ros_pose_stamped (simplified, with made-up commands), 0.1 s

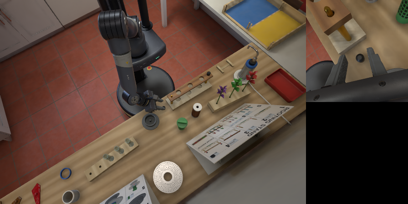R 462 -70 866, 25 59 -77, 92 -38 1, 40. Base. Camera 820 -246 1815, -39 14 -91, 53 84 -10
pose: {position: {x: 0.4617, y: -0.0703, z: 0.8663}, orientation: {x: -0.781, y: -0.525, z: -0.283, w: 0.186}}
gripper: {position: 0.0396}
base: {forward: 0.0000, left: 0.0000, turn_left: 0.000}

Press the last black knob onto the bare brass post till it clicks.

pose: {position: {x: 0.4634, y: -0.0662, z: 0.8482}, orientation: {x: -0.781, y: -0.524, z: -0.283, w: 0.189}}
base: {forward: -0.0002, left: 0.0000, turn_left: 0.000}
